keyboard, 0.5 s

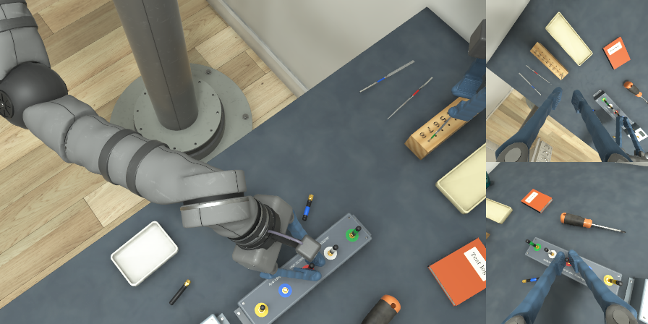R 106 743 118, 58 79 -20, -34 0 -94, 6. L 324 604 337, 0 100 0, -28 0 -96, 22. Camera 821, 0 93 37, 100 0 0

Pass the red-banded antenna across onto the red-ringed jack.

R> d1 f1 s1 e11 x6
